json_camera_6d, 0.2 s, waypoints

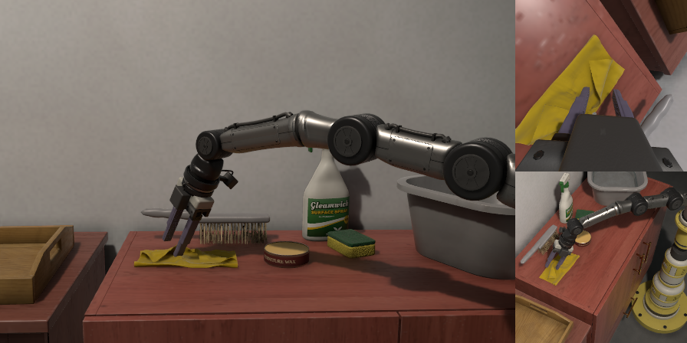R -170 146 1184, -39 82 42, -54 -57 61, 39. Camera 1213, 1 -98 -18
{"arm": {"position": [-0.170, 0.146, 1.184], "rotation": [-0.744, -0.008, -0.668, -0.545, -0.573, 0.613], "gripper": 0.039}}

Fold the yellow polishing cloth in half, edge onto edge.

{"arm": {"position": [-0.172, 0.145, 1.184], "rotation": [-0.739, 0.006, -0.674, -0.554, -0.574, 0.602], "gripper": 0.039}}
